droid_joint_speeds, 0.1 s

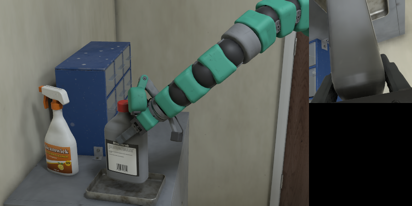R joints -31 19 -8 16 -48 15 93, 725 360 1069, 72 -19 -67, 26 97 0, 57. Torso joints 419. Camera 488 1411 1547, 14 -93 -34, -99 -15 -1

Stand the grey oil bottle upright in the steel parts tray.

[0.10, 0.05, -0.10, -0.01, -0.05, -0.02, 0.21, 0.57, 0.000]
